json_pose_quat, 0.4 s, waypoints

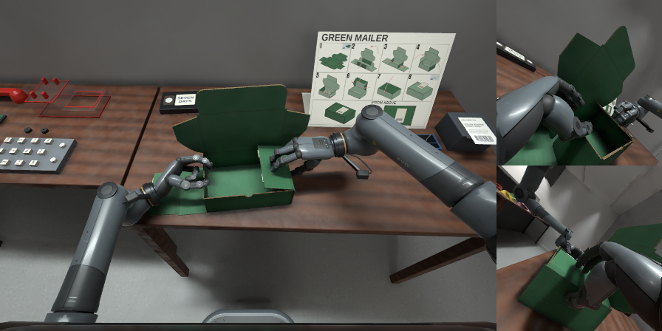R 506 -101 85, -4 61 -79, -7 79 61, 53, tips 17 12 124, 27 83 124, 6 82 124, -13 40 67. L 492 115 82, -1 -99 -12, -98 3 -18, 34, tips 20 -22 124, 26 -72 125, 6 -73 125, -13 -41 65. Base. Head 0 54. Camera 121 -1 638, 58 0 -81, 0 -100 0
{"right": {"position": [0.506, -0.101, 0.085], "rotation": [0.007, 0.039, -0.946, -0.321], "gripper": 0.053, "thumb": [0.017, 0.012, 0.124], "index": [0.027, 0.083, 0.124], "middle": [0.006, 0.082, 0.124], "ring": [-0.013, 0.040, 0.067]}, "left": {"position": [0.492, 0.115, 0.082], "rotation": [0.424, 0.477, -0.578, 0.508], "gripper": 0.034, "thumb": [0.020, -0.022, 0.124], "index": [0.026, -0.072, 0.125], "middle": [0.006, -0.073, 0.125], "ring": [-0.013, -0.041, 0.065]}, "base": [0.000, 0.000, 0.000], "head": [0.001, 0.949]}

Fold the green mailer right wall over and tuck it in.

{"right": {"position": [0.506, -0.093, 0.072], "rotation": [-0.049, 0.028, -0.978, -0.199], "gripper": 0.052, "thumb": [0.017, 0.013, 0.124], "index": [0.027, 0.081, 0.124], "middle": [0.006, 0.081, 0.125]}, "left": {"position": [0.492, 0.116, 0.075], "rotation": [0.429, 0.481, -0.575, 0.504], "gripper": 0.035, "thumb": [0.017, -0.021, 0.124], "middle": [0.006, -0.071, 0.124]}, "head": [-0.001, 0.950]}
